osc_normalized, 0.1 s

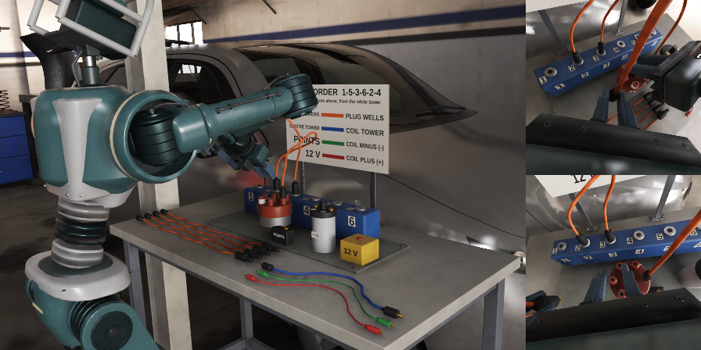R 525 -1 1009, 69 9 -72, 12 -99 -1, 27. L 482 96 1035, 51 -45 -73, -67 -75 -1, 15. Base. Camera -446 -1093 1330, 64 74 -22, 74 -67 -5

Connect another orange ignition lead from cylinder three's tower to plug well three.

[-0.105, -0.081, 0.028, 0.003, 0.002, 0.114, 0.50, 0.048, -0.107, -0.030, -0.012, 0.006, 0.062, 1.00, 0.000, 0.000, 0.000]
